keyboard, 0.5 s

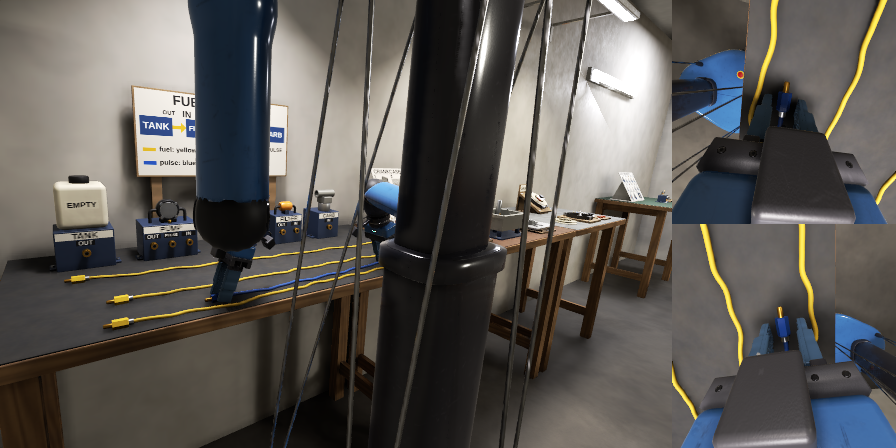R 172 329 1071, 25 95 20, 64 0 -77, 36. L -235 329 746, -25 95 -20, -61 1 79, 34. Base. Camera 1206, 1 21 98, 100 -6 0

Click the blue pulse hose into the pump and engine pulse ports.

R> x36 L> s1 x34
